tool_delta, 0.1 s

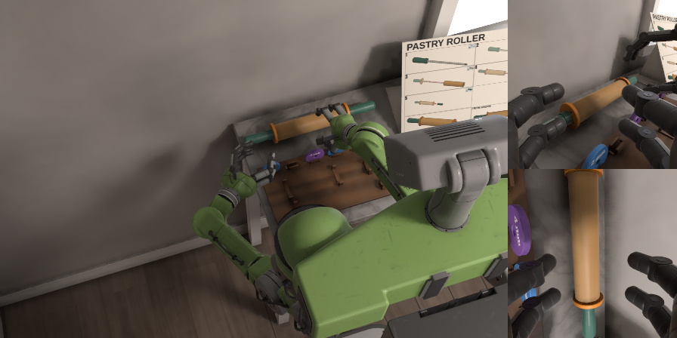R 160 1580 1046, -33 69 64, -21 -72 66, 64, tips 18 -40 147, 18 40 146, -18 40 146, -18 -40 146. L -28 1560 944, 51 9 85, 86 -5 -51, 52, tips 18 34 147, 18 -34 147, -18 -34 147, -18 34 146. Base. Camera 1710, -3 87 50, 100 3 0

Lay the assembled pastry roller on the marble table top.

done
